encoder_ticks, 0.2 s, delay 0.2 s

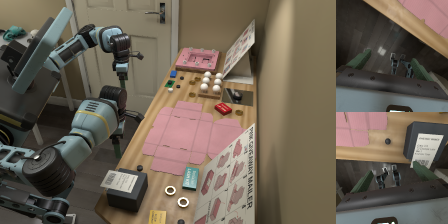R joints 143 34 -90 102 -74 96 -111, 504 -139 148, 0 0 -100, 0 -100 0, 110. L joints 151 49 -94 106 -71 99 -122, 492 241 180, 0 0 -100, 0 -100 0, 110. Torso joints 253. Base. Camera 650 -889 844, 4 80 -59, 100 -4 0
3676,2432,1025,3210,1202,3143,788,110,3763,2604,979,3254,1246,3179,663,110,253,0,0,2048

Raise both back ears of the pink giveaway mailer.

3675,2430,1025,3206,1202,3143,786,110,3762,2604,979,3251,1245,3179,660,110,253,45,40,2020
